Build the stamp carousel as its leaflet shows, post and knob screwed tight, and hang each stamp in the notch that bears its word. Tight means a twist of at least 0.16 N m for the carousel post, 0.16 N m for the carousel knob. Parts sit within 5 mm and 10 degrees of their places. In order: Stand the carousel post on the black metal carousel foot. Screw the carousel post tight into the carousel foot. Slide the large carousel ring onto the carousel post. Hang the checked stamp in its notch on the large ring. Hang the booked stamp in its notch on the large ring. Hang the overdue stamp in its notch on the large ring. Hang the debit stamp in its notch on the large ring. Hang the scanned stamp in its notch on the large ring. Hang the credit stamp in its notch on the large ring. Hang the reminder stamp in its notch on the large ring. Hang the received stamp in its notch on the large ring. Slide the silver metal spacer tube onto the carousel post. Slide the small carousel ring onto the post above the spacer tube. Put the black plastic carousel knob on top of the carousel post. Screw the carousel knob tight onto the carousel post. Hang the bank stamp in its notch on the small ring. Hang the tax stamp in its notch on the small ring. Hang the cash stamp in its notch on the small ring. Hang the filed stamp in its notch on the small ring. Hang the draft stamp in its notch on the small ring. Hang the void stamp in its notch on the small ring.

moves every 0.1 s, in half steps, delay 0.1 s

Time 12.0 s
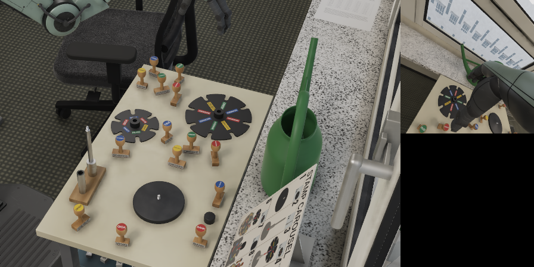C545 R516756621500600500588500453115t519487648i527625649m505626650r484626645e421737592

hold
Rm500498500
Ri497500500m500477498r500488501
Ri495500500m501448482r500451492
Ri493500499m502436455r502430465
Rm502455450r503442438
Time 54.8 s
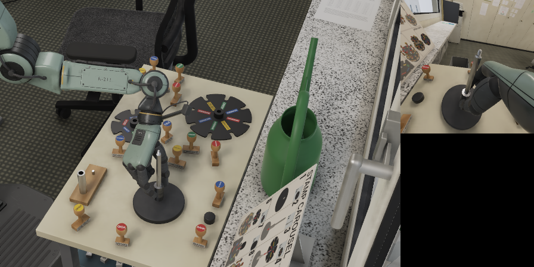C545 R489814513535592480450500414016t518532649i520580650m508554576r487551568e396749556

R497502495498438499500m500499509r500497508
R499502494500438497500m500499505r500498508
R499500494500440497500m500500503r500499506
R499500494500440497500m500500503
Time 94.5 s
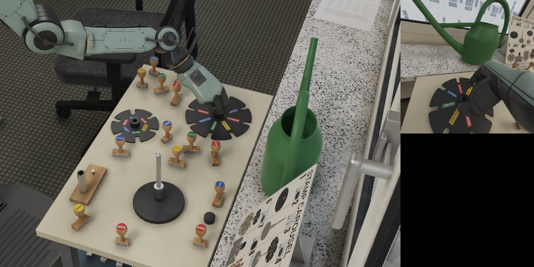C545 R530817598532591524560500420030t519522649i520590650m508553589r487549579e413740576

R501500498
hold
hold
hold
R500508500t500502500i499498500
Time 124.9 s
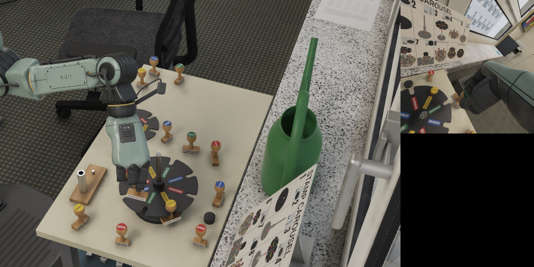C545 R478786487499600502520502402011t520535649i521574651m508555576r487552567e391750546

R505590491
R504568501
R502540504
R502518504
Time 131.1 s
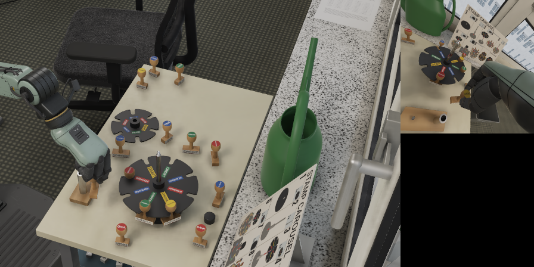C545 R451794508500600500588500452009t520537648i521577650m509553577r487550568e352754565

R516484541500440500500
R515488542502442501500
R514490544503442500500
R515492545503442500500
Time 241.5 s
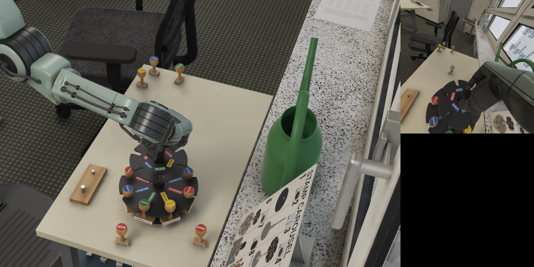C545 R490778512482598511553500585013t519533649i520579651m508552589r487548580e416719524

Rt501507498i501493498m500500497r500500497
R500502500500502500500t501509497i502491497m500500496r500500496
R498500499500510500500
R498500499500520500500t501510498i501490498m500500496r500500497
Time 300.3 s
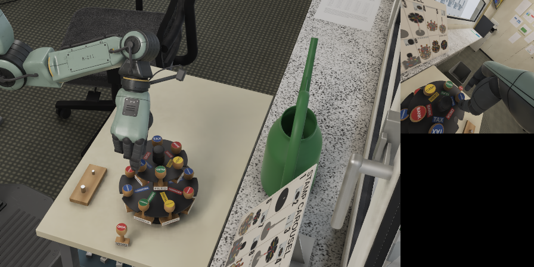C545 R477776503500600500484500401022t520528649i520583650m508555578r487550571e397749550

R458524447500472500500m500500507r500499506
R468540437500468500500m500499506r500499505
R481556440500464500500r500499503
R491566447498464499500m500500502
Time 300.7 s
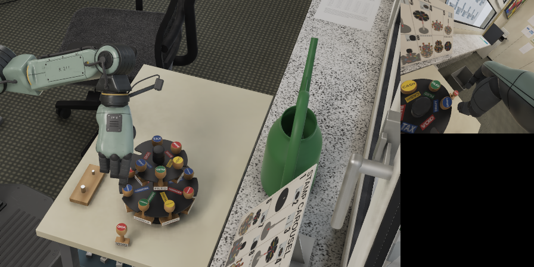C545 R469782491500600501507501400027t520524649i520589650m508553588r487549578e385752549

R496572456498466499500m500500501r500500501
R497574465498468499500
R501572473497476498500
R503564480497484498500
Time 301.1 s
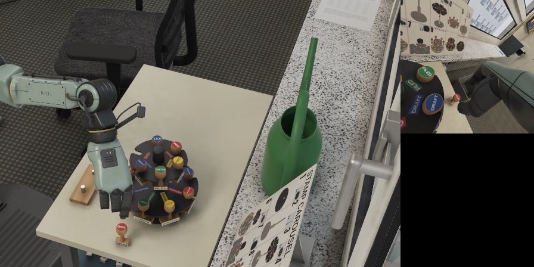C545 R468798482499600501532501405027t520524649i520589650m508552589r487549580e379753549

R503546490
R501526498
R500512500
hold
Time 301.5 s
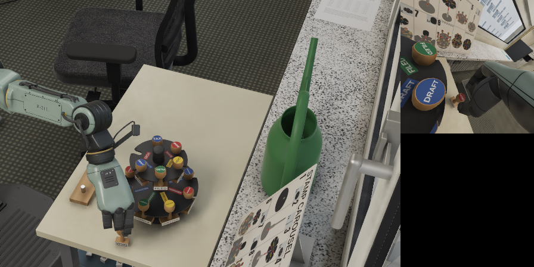C545 R468807480500600500537500407027t520524649i520589650m508552589r487549580e378753549

hold
hold
hold
R499516502t500505500i500495500
R499530502t499508500i500492500
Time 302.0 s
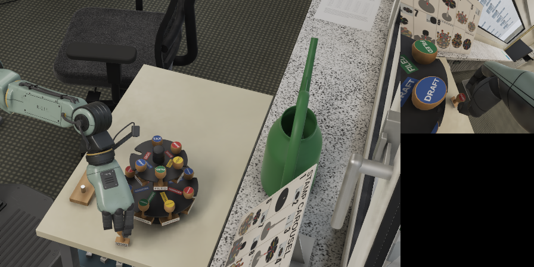C545 R468807480500600499537499407027t520524649i520588650m508552589r487549580e378753549

R502530501t499511500i500489500
R502522501503500500500t500511500i501489500
R500510500t500510500i501493500
Rt500500499
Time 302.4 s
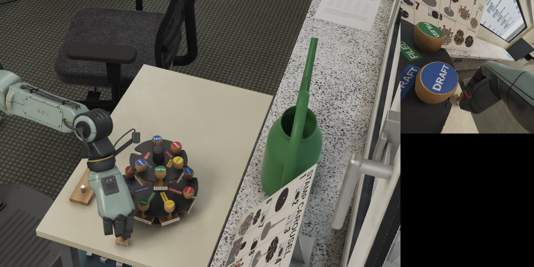C545 R468813480500600501537501407010t519535649i520577651m508552589r487549580e378753549

Rt500503498i501493498m500500499r500500499
R500500500t501507497i502489497m500500496r500500496
R500490500t501511497i501489497
R498480503i501491497m500500496r500500496
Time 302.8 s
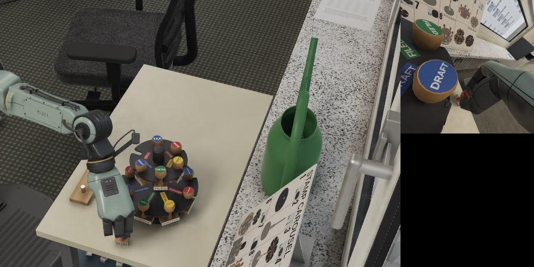C545 R468813480500600501537501407010t519535649i521575650m508552587r487549577e378753549

R489478511500496500500i501490497m500500496r500500497
R478478521500490500500m500500496r500500497
R470474532500474500500m500500496r500501497
R466468540500458500500
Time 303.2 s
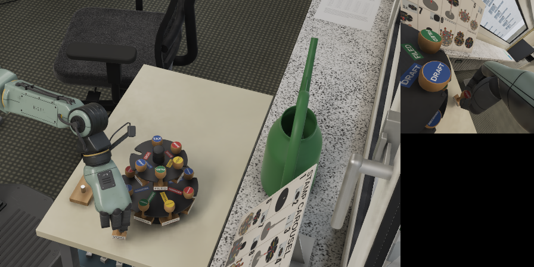C545 R465808484500600500543500410010t519535648i521575650m508553582r487549573e372754552

R471464543500452500500m500500496r500501497
R475464544500448500500
R483462545502446501500t502510498m500501497r500501497
R489460547502446501500
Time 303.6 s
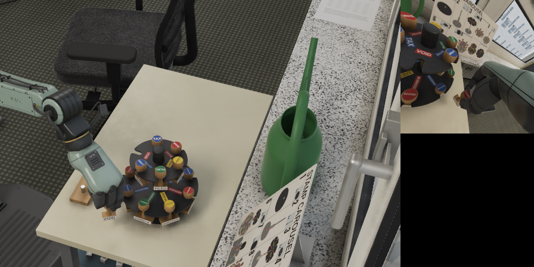C545 R459800493500600500573500432010t519535648i521575650m509553578r487550570e362754558

R495458549501444498500
R496456550503444500500
R500456551502444501500
R507458549502444501500
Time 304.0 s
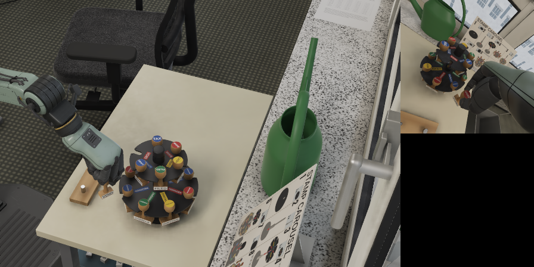C545 R457790505500600499595500469010t520535649i521575650m508554577r487551568e361754559

R516462548502446501500
R524466547503448500500
R535472546504460501500
R545480540503474502500
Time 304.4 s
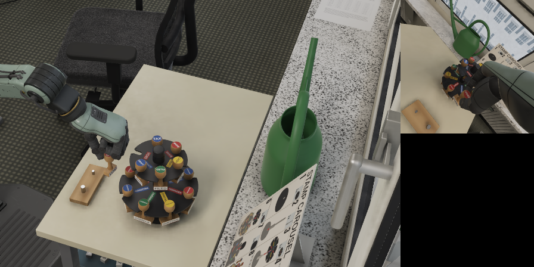C545 R461782515500600499600500508010t520535649i521575650m508554577r487551568e367754555

R541488529502488501500
R528496517
R512498507
R504500501501500498500
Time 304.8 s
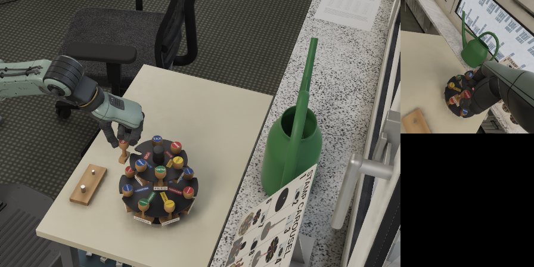C545 R469780521499600500599501516010t520535649i521575650m508554577r487551568e372754552

hold
R500500500
hold
hold
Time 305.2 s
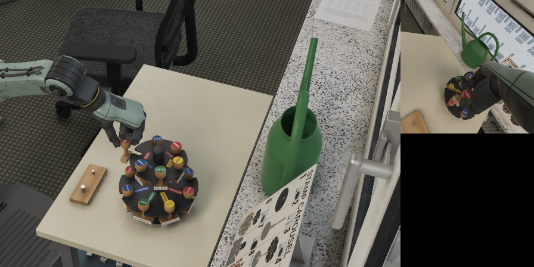C545 R469780521500600500599500516010t520535649i521575650m508554577r487551568e372754552

R508502496
R519502492500502500500
R527502491
R529504489500504500500
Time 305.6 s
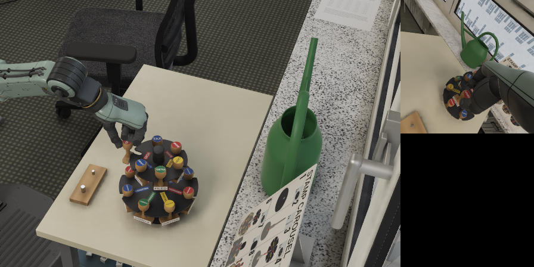C545 R472780520500600500599500515010t520535649i521575650m508554577r487551568e375754551

R526504490
R522504492
R512506494
R504508498
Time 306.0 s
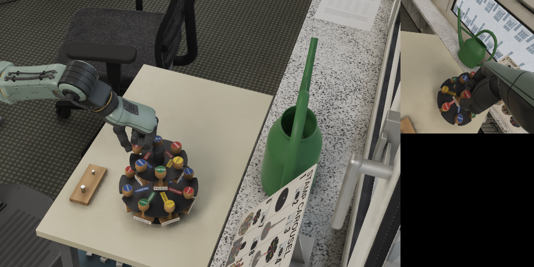C545 R477782518499600500599500514010t520535649i521575650m508554577r487551568e378753549

R502506501
R500502500
hold
hold
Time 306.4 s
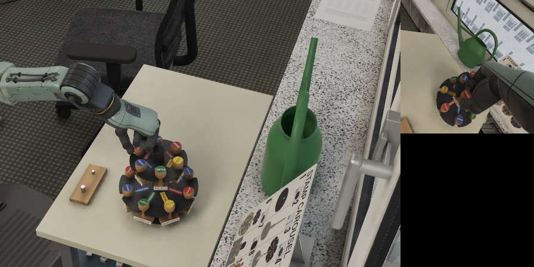C545 R477783518500600500599500514010t520535649i521575650m508554577r487551568e378753549

Rt501508498i501493498m500500499r500501499
Rt500503499i500498499m500500499r500501500
Rt500499500i500501500m500500501r500499500
R500496500m500500501r500499501
R500484500t500499500
R502470501t500499500i500501500
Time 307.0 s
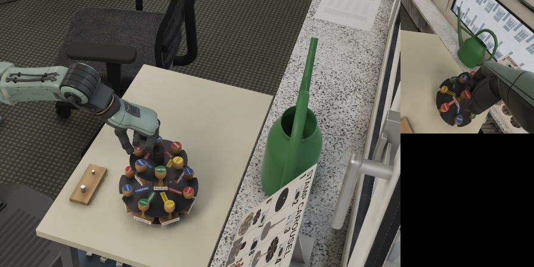C545 R477782518500600500599500514013t520534649i521577650m509554577r487551568e378753549

R506464499t500497500i499503500
R512460494t500494500i499507500m500500502r500499503
R530452488t500491500i499509500r500499506
R550446481500500500500t500490500i499511500m500499508r500499507
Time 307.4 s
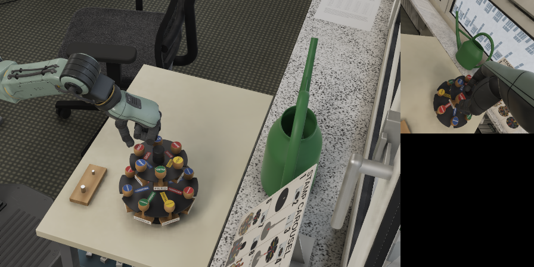C545 R479773517500600500599500514020t519529649i520582650m509554578r487550570e384752545

R569446470500502500500t500489500i500511500m499500507r500499507
R578452462t500489500i500511500m499500507r500499505
R582464457t500493500m500500505
R584474454m500499504
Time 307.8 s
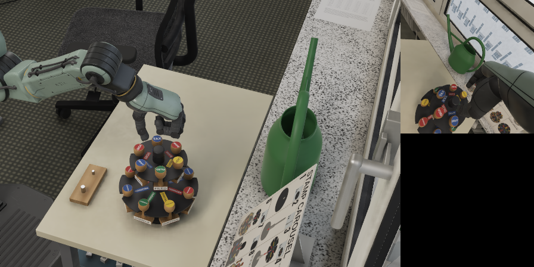C545 R495762510500600500599500513039t519516649i520596650m508553586r487548579e402744536

R580478456500502497500r500500501
R569478460
R545480475498502499500
R523482487
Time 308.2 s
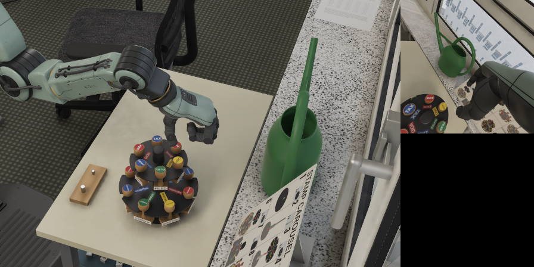C545 R512757500500600501599500512042t519514649i519598650m508552589r487548580e415736529

hold
hold
hold
R500500500
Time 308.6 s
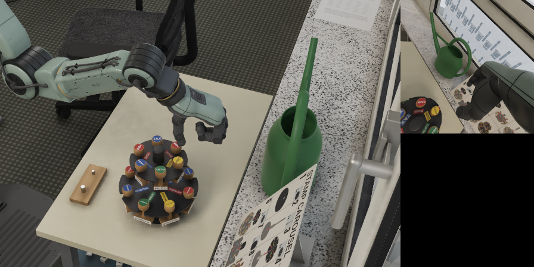C545 R513755499500600500599500512042t519514649i519598650m508552589r487548580e416735528

hold
hold
R500500500
hold
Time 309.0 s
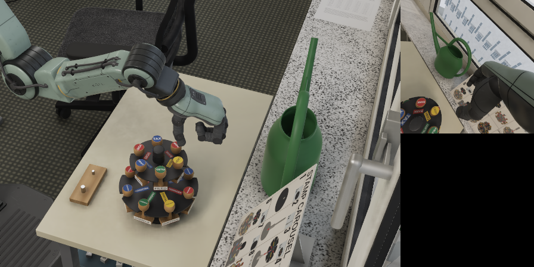C545 R513755499500600500599500512042t519514649i519598650m508552589r487548580e416735528

hold
hold
hold
hold
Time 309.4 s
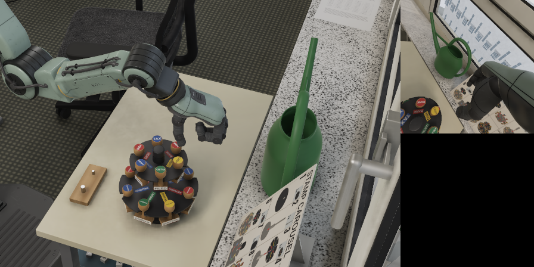C545 R513756499500600500599500512042t519514649i519598650m508552589r487548580e416735528

hold
hold
hold
hold
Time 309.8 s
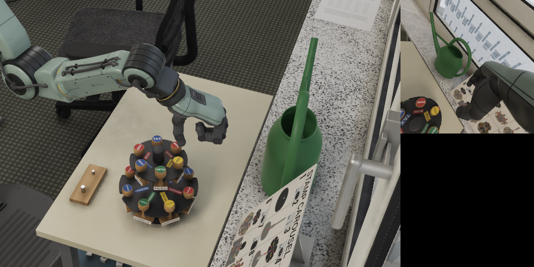C545 R513755499500600500599500512042t519514649i519598650m508552589r487548580e416735528

done
